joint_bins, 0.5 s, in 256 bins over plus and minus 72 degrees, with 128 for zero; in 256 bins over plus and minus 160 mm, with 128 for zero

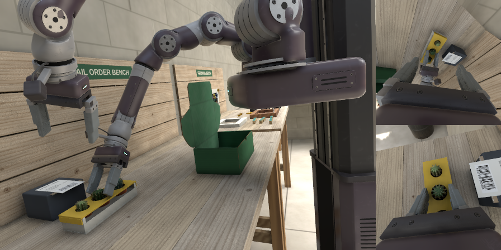R joints -25 67 26 57 87 31 50, 520 151 62, 16 64 -75, 97 -24 0, 50. L joints 24 15 45 79 40 42 -142, 484 274 246, 28 -35 -90, 96 10 26, 94. Torso joints 862. Base. Camera 151 720 301, 18 -97 -15, -98 -16 -13

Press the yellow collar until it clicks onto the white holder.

128 123 130 132 128 129 127 135 128 127 129 129 128 128 127 255 128 128 128 128
